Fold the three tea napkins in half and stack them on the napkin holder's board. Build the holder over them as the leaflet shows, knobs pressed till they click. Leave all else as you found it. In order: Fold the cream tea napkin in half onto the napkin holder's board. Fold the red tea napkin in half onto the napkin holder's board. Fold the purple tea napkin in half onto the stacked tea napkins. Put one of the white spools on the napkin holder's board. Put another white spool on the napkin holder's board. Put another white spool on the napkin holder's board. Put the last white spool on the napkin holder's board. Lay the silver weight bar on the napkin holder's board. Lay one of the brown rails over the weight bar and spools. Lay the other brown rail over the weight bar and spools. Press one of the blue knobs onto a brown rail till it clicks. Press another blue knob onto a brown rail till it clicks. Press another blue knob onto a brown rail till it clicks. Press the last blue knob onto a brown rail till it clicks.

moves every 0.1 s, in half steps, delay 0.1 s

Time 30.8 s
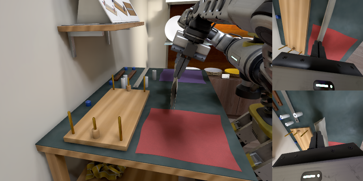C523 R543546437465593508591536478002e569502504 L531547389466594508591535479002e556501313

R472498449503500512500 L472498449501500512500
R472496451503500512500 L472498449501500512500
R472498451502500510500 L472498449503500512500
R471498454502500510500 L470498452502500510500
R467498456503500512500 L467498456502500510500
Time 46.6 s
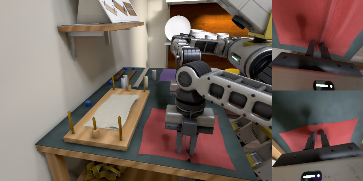C523 R542584389500600500597500477020e551529461 L530584341500600500597500477021e579538289

hold
R496508501502500500495 L498506499500500500494
hold
R496506501500500500496 L500506498500500500497
hold
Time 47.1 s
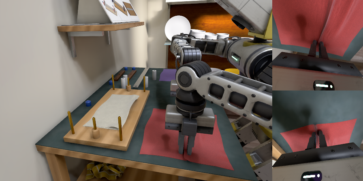C523 R542584389500600500597500477005e551529461 L530584341500600500597500477007e579538289

R500508502500500500495
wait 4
R498506500
hold
hold
R500508502
hold
hold
R498506500502500500500
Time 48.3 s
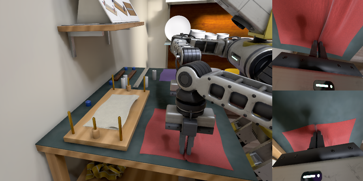C523 R542584389500600499597500477002e551529461 L530584341500600500597500477006e579539289

hold
hold
R500508502
hold
hold
hold
R498506500
hold
hold
hold
R500508502
hold
hold
R498506500
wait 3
R500508502
hold
hold
